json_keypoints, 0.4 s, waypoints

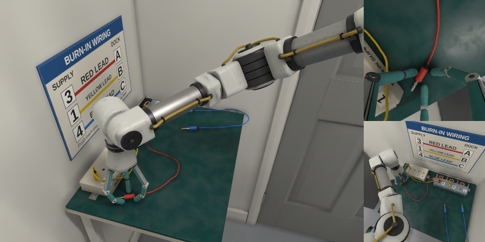R 608 -138 19, 0 0 -100, -46 89 0, 31, tips 0 -22 200, 19 11 200, -19 11 200. Base. Camera 319 288 669, 22 -76 -60, -96 -28 0
{"arm": {"points": [608.0, -138.9, 138.8, 619.5, -161.1, 18.7, 595.8, -115.8, 18.9], "thumb": [0.0, -21.9, 199.7], "index": [18.9, 10.7, 199.6], "middle": [-19.3, 11.2, 199.9]}, "base": [0.0, 0.0, 0.000]}

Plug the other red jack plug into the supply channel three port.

{"arm": {"points": [606.9, -137.6, 130.9, 615.7, -153.9, 10.8, 598.2, -120.5, 10.9], "thumb": [0.0, -14.5, 199.7], "index": [12.7, 7.1, 199.6], "middle": [-12.8, 7.2, 199.9]}, "base": [-0.1, 0.0, 0.000]}
